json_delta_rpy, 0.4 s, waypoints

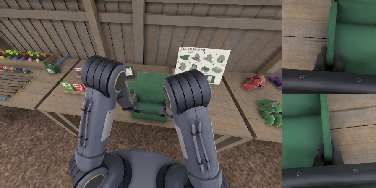R 466 -115 24, 48 -1 -87, -3 -100 0, 9. L 471 120 32, 50 -1 -86, -2 -100 0, 10. Base. Head 8 50. Camera 44 11 701, 64 9 -77, 14 -99 0

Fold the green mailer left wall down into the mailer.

{"right": {"position": {"x": 2.3, "y": 0.4, "z": -1.9}, "grip": 0.08}, "left": {"position": {"x": 4.2, "y": 0.6, "z": 0.0}, "rotation": {"roll": 0.1, "pitch": -0.4, "yaw": 0.0}, "grip": 0.08}, "base": {"forward": 0.0, "left": -0.1, "turn_left": 0.0}, "head": {"pan": -0.1, "tilt": 0.0}}
